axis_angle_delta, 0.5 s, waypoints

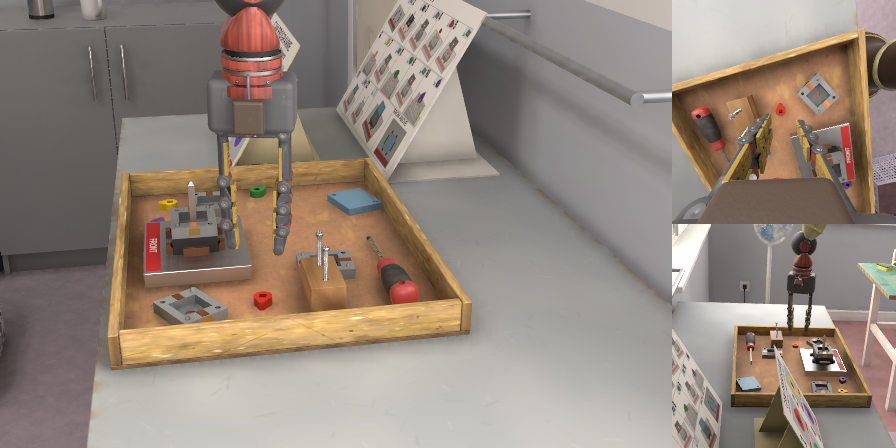R 575 68 95, -1 1 -100, -100 8 1, 39. Base. Camera 616 -842 494, 5 92 -40, 100 -6 0

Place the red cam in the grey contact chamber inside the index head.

position: 0.6 -0.8 -2.4; rotation: -0.60 -0.74 -0.32 1.0; gripper: 3.7
base: 0.0 0.0 0.0
